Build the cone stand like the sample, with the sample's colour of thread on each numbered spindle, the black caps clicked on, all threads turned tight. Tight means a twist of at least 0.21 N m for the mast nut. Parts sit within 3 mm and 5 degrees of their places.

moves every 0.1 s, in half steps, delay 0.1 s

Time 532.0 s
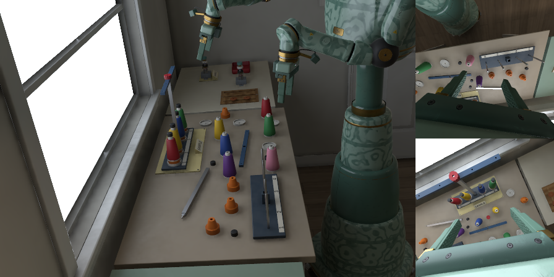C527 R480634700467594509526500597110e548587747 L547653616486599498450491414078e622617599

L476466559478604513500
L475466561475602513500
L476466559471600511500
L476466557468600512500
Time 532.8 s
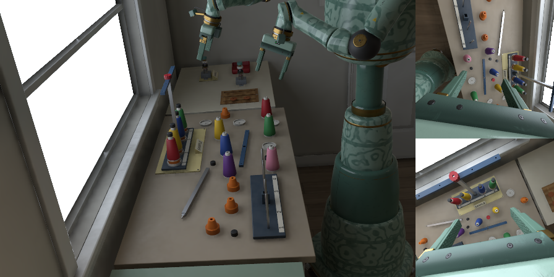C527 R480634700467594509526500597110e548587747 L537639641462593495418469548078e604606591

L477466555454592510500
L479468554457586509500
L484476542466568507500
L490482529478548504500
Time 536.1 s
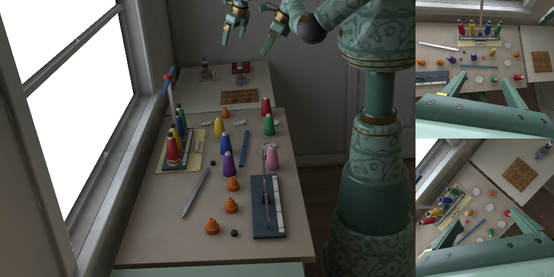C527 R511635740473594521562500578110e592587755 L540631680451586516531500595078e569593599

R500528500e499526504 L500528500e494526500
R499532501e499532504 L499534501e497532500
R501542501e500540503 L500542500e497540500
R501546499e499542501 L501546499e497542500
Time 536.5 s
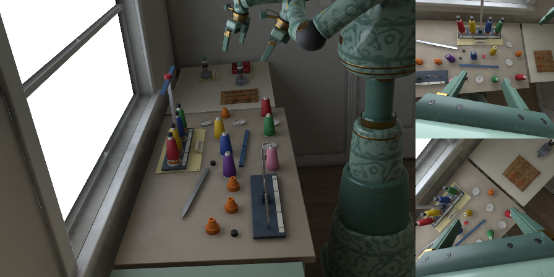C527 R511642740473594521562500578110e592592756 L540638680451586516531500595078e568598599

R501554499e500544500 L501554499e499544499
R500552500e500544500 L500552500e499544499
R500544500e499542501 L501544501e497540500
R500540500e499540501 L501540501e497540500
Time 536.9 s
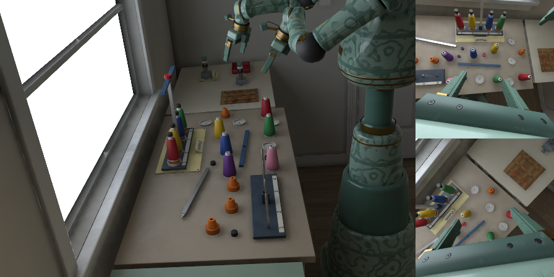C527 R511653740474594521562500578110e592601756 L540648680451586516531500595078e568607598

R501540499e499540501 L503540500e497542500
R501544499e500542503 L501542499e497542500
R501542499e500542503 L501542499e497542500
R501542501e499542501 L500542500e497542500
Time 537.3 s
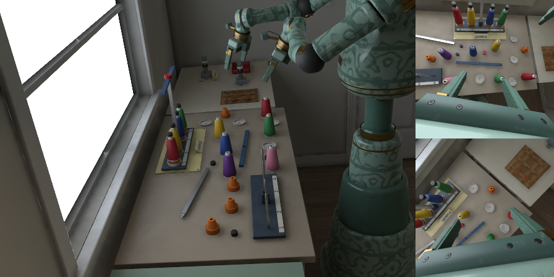C527 R511662740473594521562500578110e592610757 L540657680451586516532500595078e567616598

R501540501e497540503 L500542500e497542500
R500540500e497540503 L500540500e497542500
R500542500e499542501 L500542500e497542500
R501544499e499542501 L501542499e497542500
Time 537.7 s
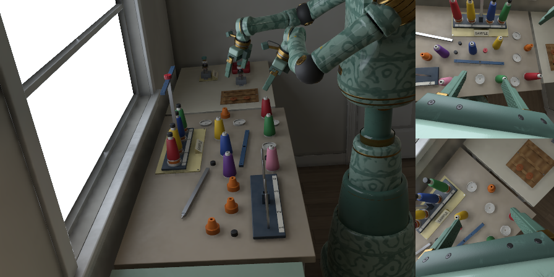C527 R511670740473594521562500578110e591618757 L540666680451586516532500595078e566625598

R503542500e499540504 L501542499e496542499
R500540500e499540504 L500540500e494542500
R500542500e497542503 L500542500e494544500
R501542499e497544503 L500542500e496544502
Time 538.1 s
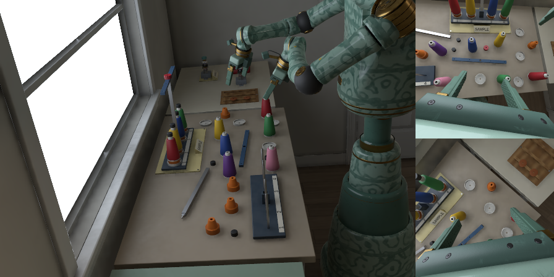C527 R511680740473594521562500578110e591627758 L540675680451586516531500595078e566634598

R501544499e497544503 L501544499e496546499
R500542500e497542503 L501542499e494544500
R500542500e497542503 L503544500e494544500
R500542500e497542503 L501544501e496544502
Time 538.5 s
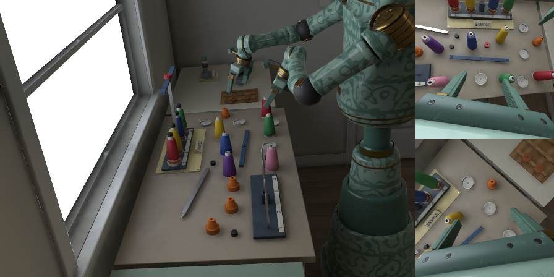C527 R511689740473594521562500578110e591636759 L540684680451586516531500595078e565643598

R503542500e497542503 L500542500e496544502
R501540501e497540506 L500538500e494542500
R500540500e496540504 L501540499e494544500
R500542500e496542504 L501542499e494544500
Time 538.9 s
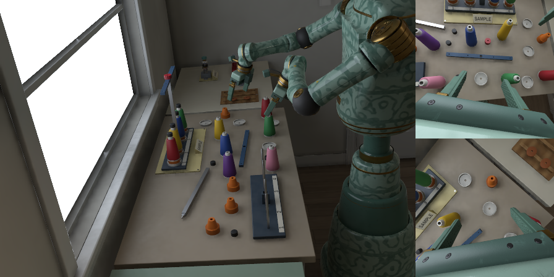C527 R511698740473594522562500578110e591645759 L540693680451586516532500595078e563652599

R501540499e496540504 L500540500e493544502
R501542499e496542504 L500542500e493544502
R500540500e496540504 L500540500e492544500
R501542501e496542507 L501542499e492544500
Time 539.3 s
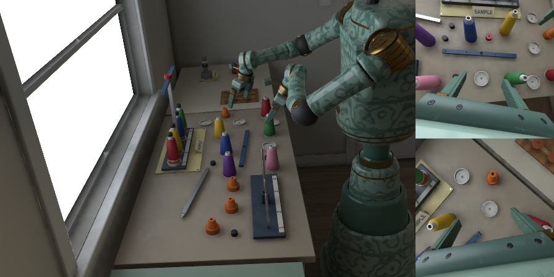C527 R511707740473594522562500578110e590653761 L540702680451586516531500595078e562661599

R500538500e496540507 L500538500e490544502
R501536499e495538509 L500536500e490544502
R501528499e495534509 L500528500e489542503
R500520500e496526507 L503520500e490530502
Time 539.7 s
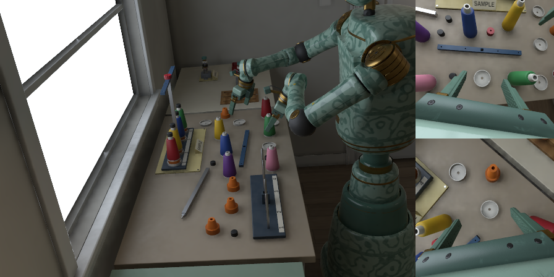C527 R511715740473594522562500578110e589662762 L540710680451586516531500595078e560670599

R500512500e497512503 L501512501e493514502
hold
R503500500 L501502499
hold
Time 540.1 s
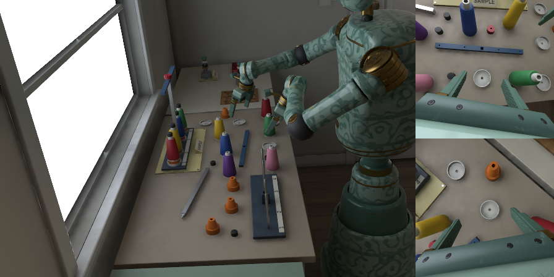C527 R511717740473594522562500578110e588665763 L540712680451586516532500595078e559674599

hold
hold
R485488502503498503500 L500496497499516499500
R462478509505498507468 L498496496499534499500
R429486517508496512500 L494516492501560499500
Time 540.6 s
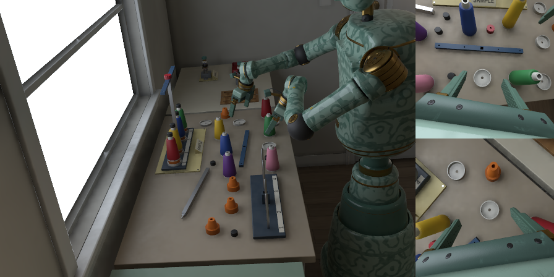C527 R510716740473594522562500578110e588665763 L540712680452586518535500594078e558674598

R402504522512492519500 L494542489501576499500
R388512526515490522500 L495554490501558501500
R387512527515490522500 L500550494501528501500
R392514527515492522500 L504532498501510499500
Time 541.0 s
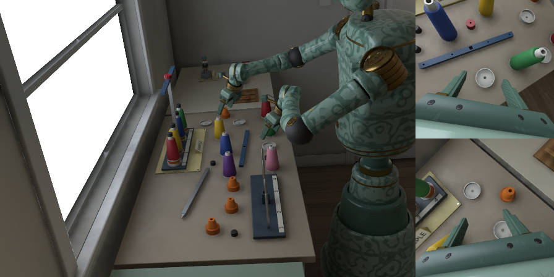C527 R491716745462588527558500581078e580665756 L538719678464586536571501570078e555672585

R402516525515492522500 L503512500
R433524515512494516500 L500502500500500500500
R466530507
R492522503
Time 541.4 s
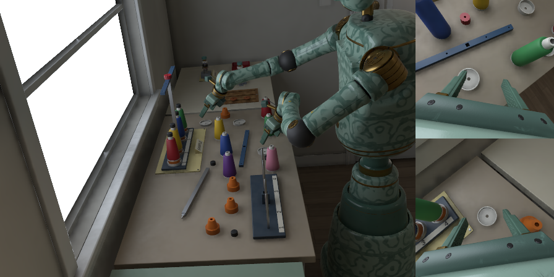C527 R472720750450580533554500584078e570665745 L539723678466586538574500567078e556673584

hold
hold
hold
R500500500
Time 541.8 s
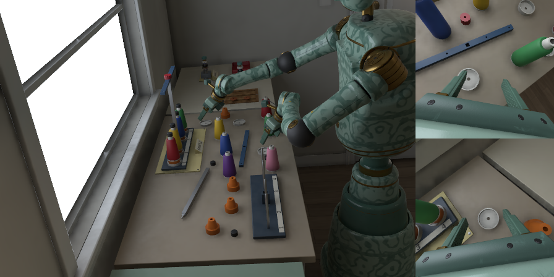C527 R471723750448579533554500584078e569665743 L539723678465586538574500567078e556673584

hold
hold
L495484490
L489470477
L476474455
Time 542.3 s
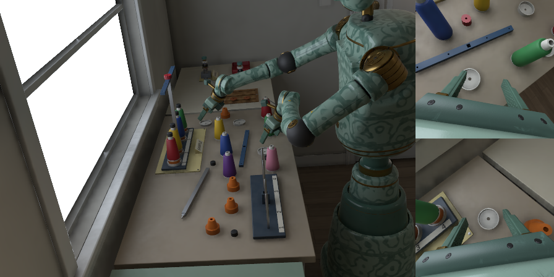C527 R471723750448579533554500584078e569665743 L538721677465586538574500567078e556672584

L470492441
L478514456
L491526484
L499522499
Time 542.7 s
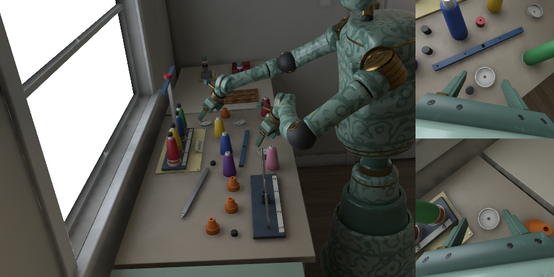C527 R471723750448579534554500584078e569665743 L533721668465586538574500567078e555669574

hold
hold
hold
L503500500
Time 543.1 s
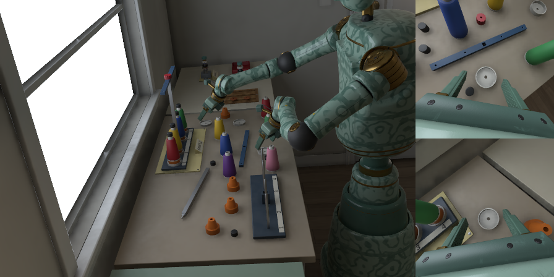C527 R471723750448579534554500584078e569665743 L533723668465586538574500567078e556670574

hold
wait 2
R496520507 L496518513
R494542513499500501500 L494538524
R495548512 L495546520
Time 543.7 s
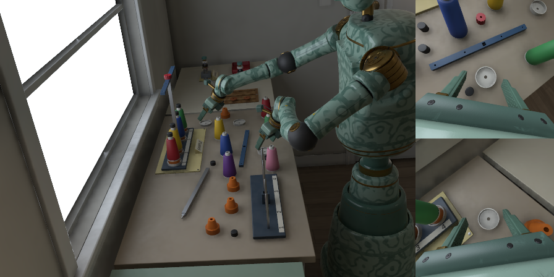C527 R470724751448579533554500584078e569665742 L533724668465586538574500567078e556671575

R497538506 L498536509
R500520500 L501522501
hold
hold
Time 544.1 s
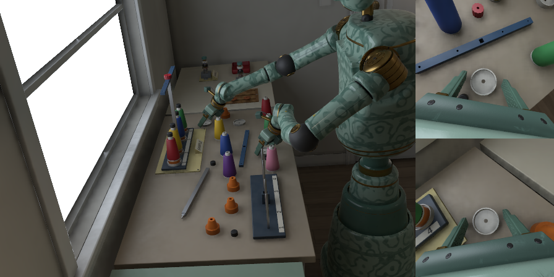C527 R469732752448579533554500584078e567667737 L532732671466586538574500567078e558674579

hold
R501500499500500500474 L500498497501500501474
hold
hold
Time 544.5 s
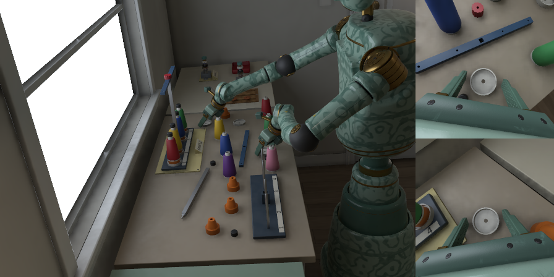C527 R470733752448579533554500584061e567667737 L532732671465586538574500567073e558674578

hold
R501498501
R501498501500500500495 L501500501500500500494
hold
hold
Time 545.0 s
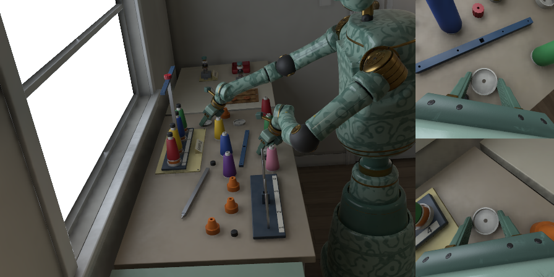C527 R470732752448579533554500584057e567667737 L532732671465585539574500567057e558674578

hold
L500468497
L497436492499498499500e485478489
L486412474499496499500
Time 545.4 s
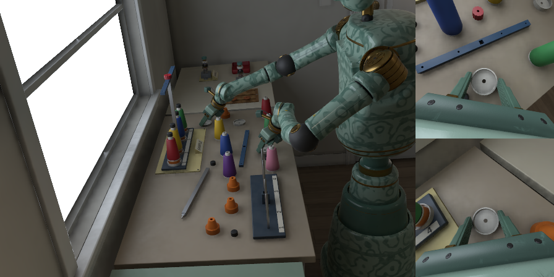C527 R470733752448579533554500584057e567667737 L532728671465585539574500567057e557674578

L478404453500494497500
L468400434501492499500
L462402423500492500500
L464410414499492499500
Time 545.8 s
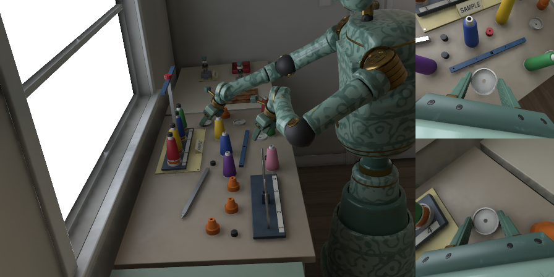C527 R470732752448579533554501584057e567667737 L527708660464586537571499571057e553664569

L470418408499490499500
L475432397499488499500
L481448386499484499500
L489468377499482499500
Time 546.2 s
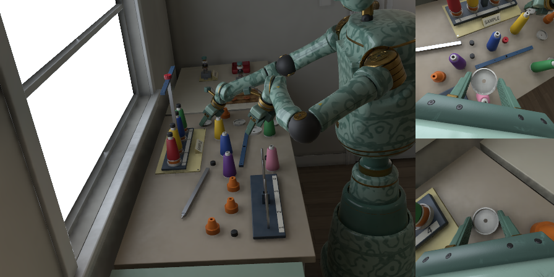C527 R470733752448579533554501584057e567667737 L520693640462586534565499576057e554652553

L497484371499480499500
L503494368499480499500
L506498368499480499500
L506500368499482499500
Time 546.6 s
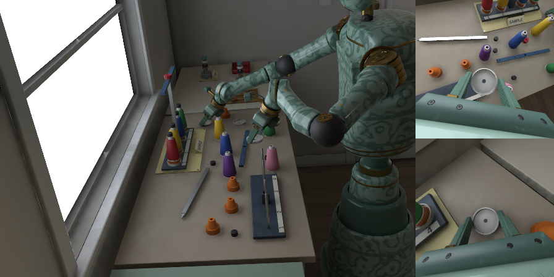C527 R470732752448579533554501584057e567667737 L520689614458587528554499584057e566646533

L506500371499482499500
L506500371499480499500
L506498371499480501500
L507498369499480501500
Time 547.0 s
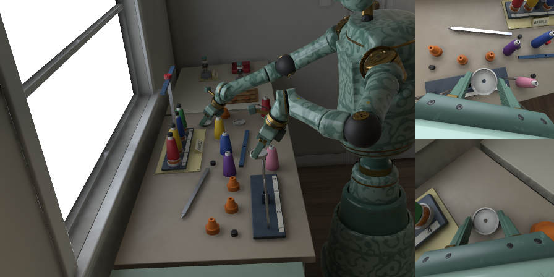C527 R470732752448579533554501584057e567667737 L520689587455587521542499591057e585640517

L511500371500480500500
L522500374500480500500
L533502376499478501500
L549504388499480501500
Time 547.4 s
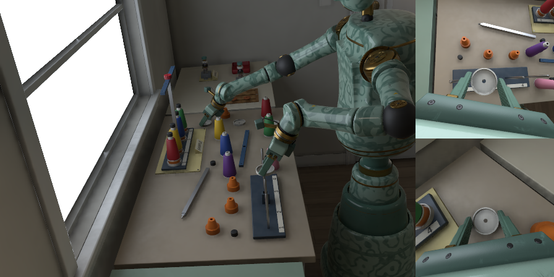C527 R470732752448579533554500584057e567667737 L524689560452587515529500596057e605631509

L557504401500484503500
L553504426501488501500
L541504451500492500500
L524502476499496499500
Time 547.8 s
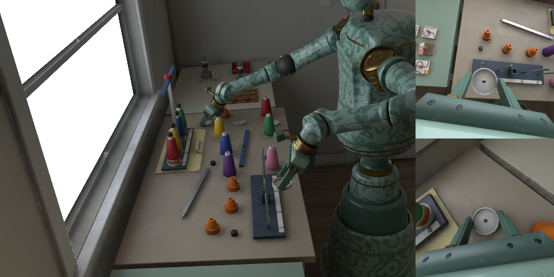C527 R470732752448579533554501584057e567667737 L534691541450586510518500598057e623621508

hold
hold
hold
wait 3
L468502506501500501500
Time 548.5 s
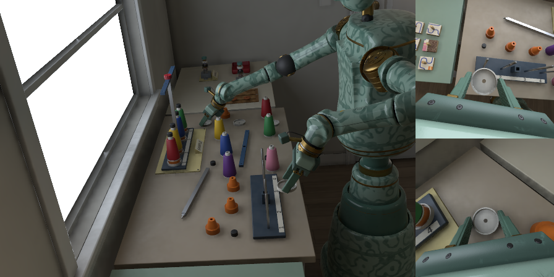C527 R470732752448579533554500584057e567667737 L536691539450586508517500599057e627619508

L435506512502500504500
L426508514
L437506510
L462508506500500503500
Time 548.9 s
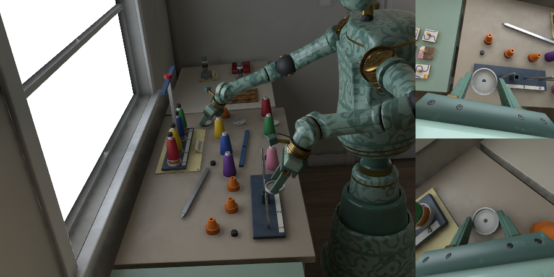C527 R470733752448579533554500584057e567667737 L526692541449586509517500599057e617624508

L487514502
L500522500
L501526501
L501534501
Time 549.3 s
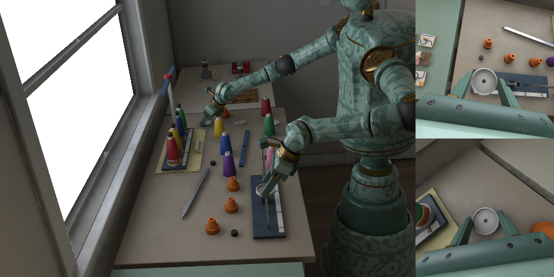C527 R470732752448579533554500584057e567667737 L521695542448585509517500599057e613627508

L501548499
L501566499
L500580500
L500586500
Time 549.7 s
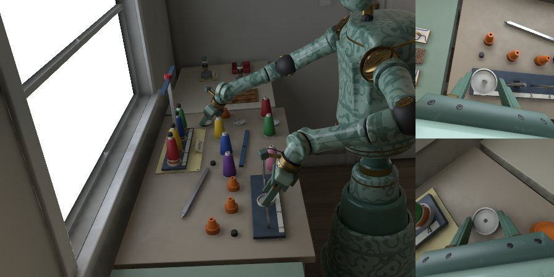C527 R470732752448579533554500584057e567667737 L521705542448585510517500598057e610630508

L500582500
L501570499
L501556499
L501540499
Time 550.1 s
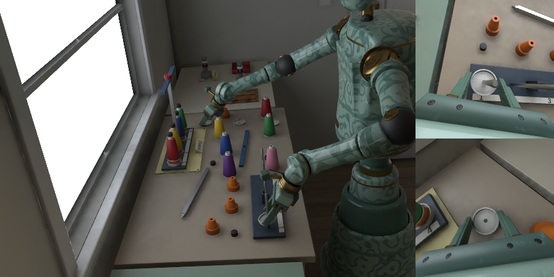C527 R470732752448579533554500584057e567667737 L520722542448585510517499598057e605637510

L501528499
L501514499
L500506500
L500502500
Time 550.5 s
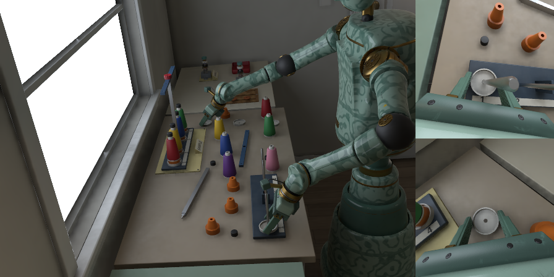C527 R470732752448579533554501584057e567667737 L521729542448585510517499598057e603640511

hold
L500500500500500500510
L500500500500500500507
R501494499 L500494500
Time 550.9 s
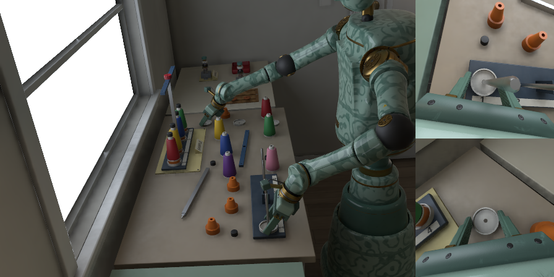C527 R470732752448579533554500584057e567667737 L521729542448585510517499599067e603640511

R503466497 L500470500
R507436490 L501438501
R519412464499496499500 L503406500
R533402436499490499500 L497388500500496500500
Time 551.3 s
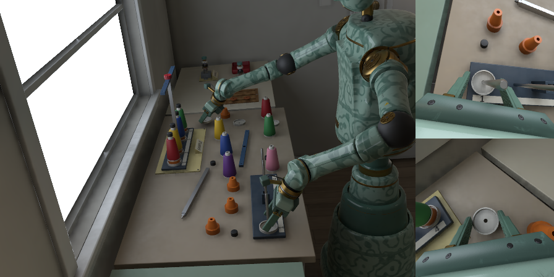C527 R470726751448579533554501584057e569666741 L520723542448585509517499599064e604637510

R545404417500488497500 L471402506500474497500
R549416407500490497500 L440428510498450493503
R551438395500488497500 L409462515497428495500e397546531
R555458385500484497500 L393486517496414499500e361552556
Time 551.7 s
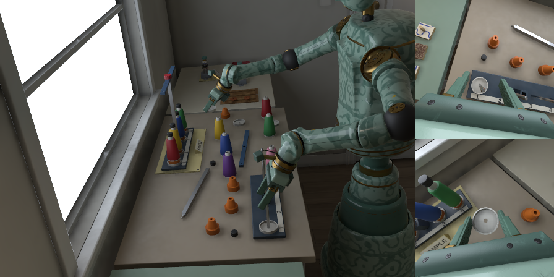C527 R478706736446579529548500588057e573665749 L515704543449586500500500600067e603634510

R559478381500482497500e498510487 L388498520493410505500e353554577
R561488378499482499500 L391506520491408510500e358554598
R563492373499482499500 L399522520488412516500e370550615
R563496376500482497500 L416538516487422521500
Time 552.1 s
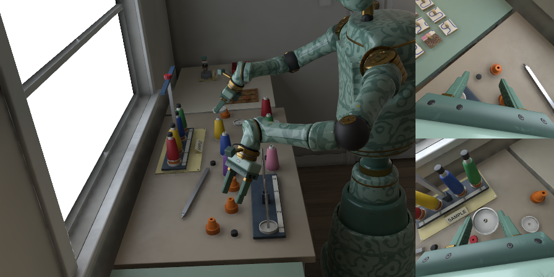C527 R490700711443579522537500593057e574668747 L492703547459585467441502581067e575645524

R564494372500482497500 L445546513491450516500
R565494373500484497500 L474544508
R565492373499484499500 L490528502
R564492375500484500500
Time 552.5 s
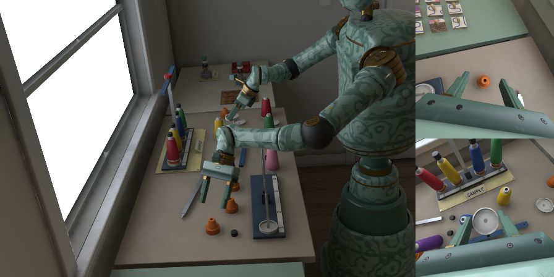C527 R503698686442580515525500597057e571672737 L480711549467579449416500554067e560652542

R563494376500482500500
R561494378500482500500
R563492376499482501500
R563490376499482501500
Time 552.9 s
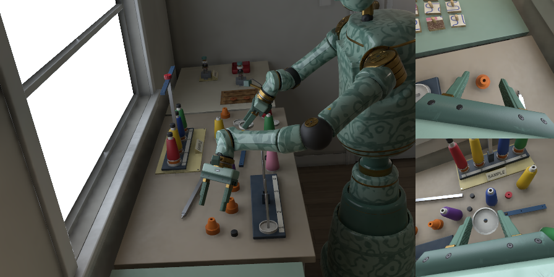C527 R517697656440580507512500599057e568678715 L479713549466579449416499554067e560653543

R563488379500482500500
R563484379501482501500
R560482382500484503500
R558480388499486501500
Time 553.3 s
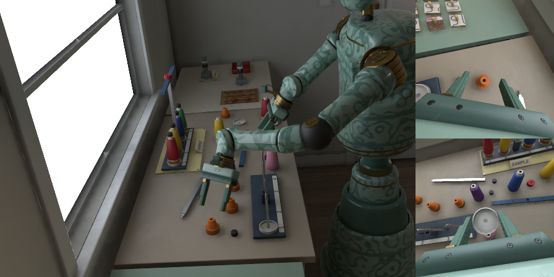C527 R528695634440580501501500600057e569679700 L479713549466579449416499554067e560653543

R546482413499488501500
R535484437499492501500
R517490469499496501500
hold
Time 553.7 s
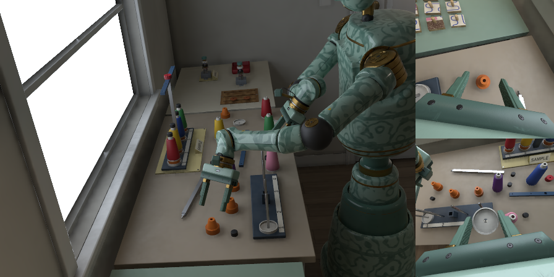C527 R538691615439579496492500600057e571677683 L479713549466579449416499554067e560653543

hold
R501500501
hold
hold
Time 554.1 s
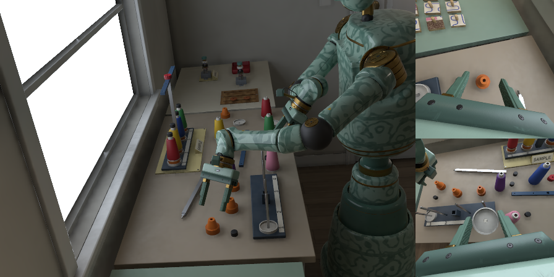C527 R539691614438579495492500600057e572677682 L479713549466579449416499554067e560653543

hold
R469504499 L493524496499500499500
R439506496 L485550492
R427506494 L487566494
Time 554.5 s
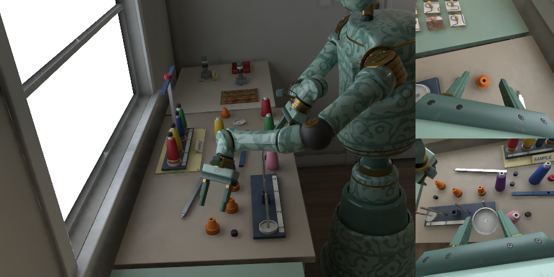C527 R537691613438579495492500600057e570676683 L479714549466579448416499554067e560654544

R436504494 L494564497
R463508496 L501556499
R487516499 L501542499
R500520500 L501524501
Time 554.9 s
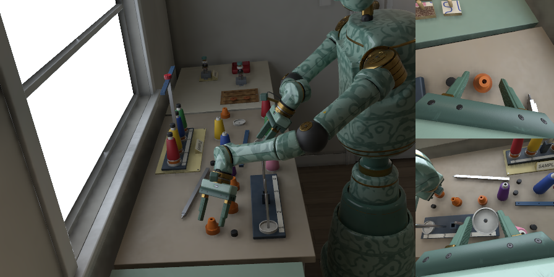C527 R524693612439579495492500600057e565669684 L477727548467579448416500554067e558659550

R500524500 L501508501500500500471
R501536501
R501550501
R501566501
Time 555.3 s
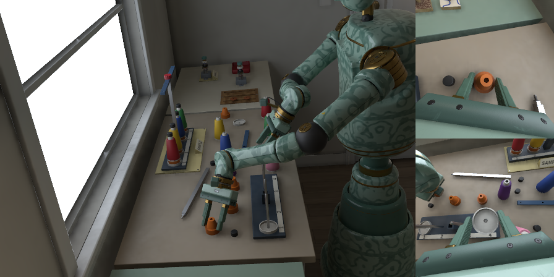C527 R524699612438579495492500600056e565670685 L477731548467579448416500554045e558661552

R500578500
R501586501 L500498500500500500492
R501584501
R501570501
